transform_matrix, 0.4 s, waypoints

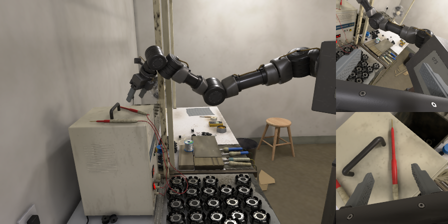R 593 -734 502, 13 -58 -81, -98 -22 -1, 70. L 424 39 720, -36 -87 -32, -93 30 23, 110. Camera 1141 86 734, -64 -71 -30, -73 68 -5
right matrix: 0.171 -0.976 0.133 0.593 -0.789 -0.217 -0.576 -0.734 0.591 -0.006 -0.807 0.502; gripper: 0.070
left matrix: 0.103 -0.926 -0.364 0.424 -0.381 0.301 -0.874 0.039 0.919 0.229 -0.321 0.720; gripper: 0.110

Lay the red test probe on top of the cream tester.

right matrix: 0.383 -0.880 0.282 0.572 -0.713 -0.475 -0.515 -0.702 0.587 -0.003 -0.809 0.528; gripper: 0.102
left matrix: 0.103 -0.926 -0.363 0.424 -0.381 0.300 -0.874 0.038 0.919 0.229 -0.322 0.720
